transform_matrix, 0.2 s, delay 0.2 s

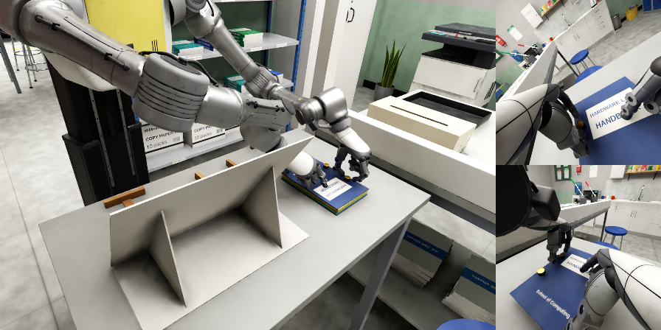R 566 207 37, -1 53 -85, 100 -2 -2, 75, tips 8 -13 132, 17 110 135, 7 47 81, -11 43 72. L 667 286 33, 3 -1 -100, -99 13 -3, 13, tips 16 -29 123, 18 -71 124, 7 -47 79, -11 -43 70. Base. Camera 832 -529 565, -46 70 -55, 82 57 4
right matrix: 0.032 0.999 -0.006 0.566 0.847 -0.024 0.532 0.207 0.531 -0.022 -0.847 0.037; gripper: 0.075; thumb: 0.008 -0.013 0.132; index: 0.017 0.110 0.135; middle: 0.007 0.047 0.081; ring: -0.011 0.043 0.072
left matrix: -0.135 -0.990 0.033 0.667 -0.991 0.134 -0.010 0.286 0.005 -0.034 -0.999 0.033; gripper: 0.013; thumb: 0.016 -0.029 0.123; index: 0.018 -0.071 0.124; middle: 0.007 -0.047 0.079; ring: -0.011 -0.043 0.070
base: 0.000 0.000 0.000

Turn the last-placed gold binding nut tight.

right matrix: 0.034 0.999 -0.015 0.564 0.849 -0.021 0.528 0.207 0.527 -0.031 -0.849 0.025; gripper: 0.060; thumb: 0.009 -0.006 0.134; index: 0.013 0.097 0.137; middle: 0.006 0.047 0.081; ring: -0.010 0.043 0.071
left matrix: -0.125 -0.992 0.035 0.668 -0.992 0.125 -0.004 0.286 0.000 -0.036 -0.999 0.030; gripper: 0.012; thumb: 0.016 -0.031 0.123
base: 0.000 0.000 -0.001
